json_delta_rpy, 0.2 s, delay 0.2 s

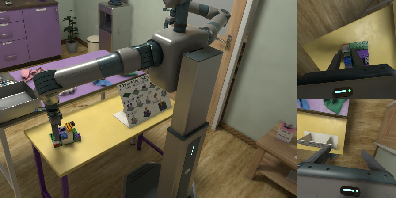R 445 -419 466, 0 0 -100, 0 -100 0, 128. L 397 552 67, 0 0 -100, 97 -24 0, 40. Base. Camera -763 1055 1134, 57 -62 -54, -69 -72 9

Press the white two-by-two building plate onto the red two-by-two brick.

{"left": {"position": {"x": 1.9, "y": -22.1, "z": 38.6}, "grip": 0.54}}
